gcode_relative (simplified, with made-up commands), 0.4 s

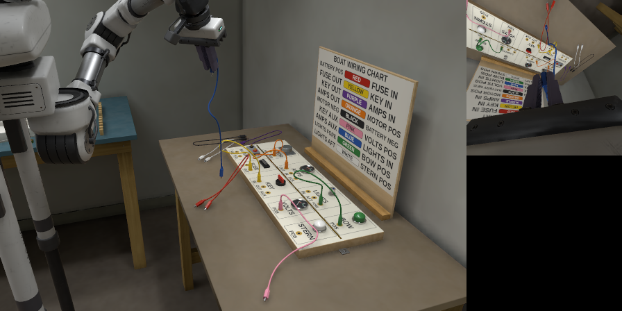R 603 62 466, 30 30 -91, -71 71 0, 11. Base. Camera 351 -925 700, 27 86 -43, 95 -30 -1

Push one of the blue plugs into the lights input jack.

G91 G1 X0.0 Y0.0 Z0.0 A0.0 B0.0 C0.0 S0.0
